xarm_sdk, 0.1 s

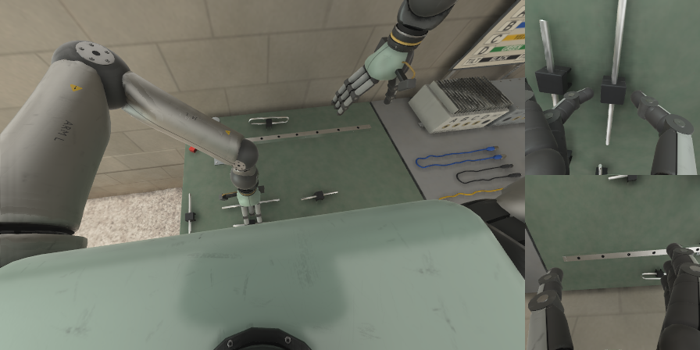R 473 -349 346, 1 0 -100, 0 100 0, 126, tips 0 -75 145, 23 74 147, 0 74 147, -23 74 147. L 320 7 38, -3 -1 -100, 100 2 -3, 47, tips 0 33 145, 23 -102 130, 0 -32 147, -23 -101 130. Base. Camera 116 -11 700, 43 -6 -90, -14 -99 0
right.set_servo_cartesian([473.1, -348.5, 346.4, 179.9, 0.3, 180.0])
right.set_gripper_position(850)
right.move_thumb(0.0, -75.3, 145.1)
right.move_index(23.0, 73.6, 146.7)
right.move_middle(0.0, 73.6, 146.7)
right.move_ring(-23.0, 73.6, 146.7)
left.set_servo_cartesian([320.4, 7.4, 38.2, -178.3, 0.4, 91.2])
left.set_gripper_position(319)
left.move_thumb(0.0, 33.0, 144.8)
left.move_index(23.0, -101.5, 130.2)
left.move_middle(0.0, -32.1, 146.8)
left.move_ring(-23.0, -101.5, 130.2)
base.move(0.0, 0.0, 0.0)

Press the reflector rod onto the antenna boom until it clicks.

right.set_servo_cartesian([473.6, -348.7, 347.2, 179.9, 0.3, 180.0])
left.set_servo_cartesian([320.4, 7.6, 38.4, -178.3, 0.4, 91.2])
left.set_gripper_position(249)
left.move_thumb(0.0, 27.0, 144.8)
left.move_index(23.0, -102.8, 129.3)
left.move_middle(0.0, -25.0, 146.8)
left.move_ring(-23.0, -102.8, 129.4)
